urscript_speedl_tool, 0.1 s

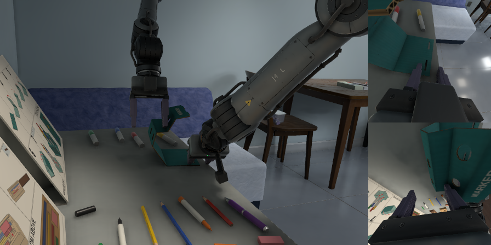R -78 244 867, 9 89 -44, 98 0 19, 72. L 62 342 876, -16 63 76, 98 2 19, 40. Base. Camera 362, 2 26 96, 100 -6 0

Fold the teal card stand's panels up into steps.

speedl(in_tool([0.027, 0.107, 0.052, -0.03, -0.01, 0.00]), a=5) # right
rq_move(67) # right
speedl(in_tool([0.000, 0.000, 0.000, 0.00, 0.00, 0.00]), a=5) # left
rq_move(147) # left
set_base([0.000, 0.000, 0.00])
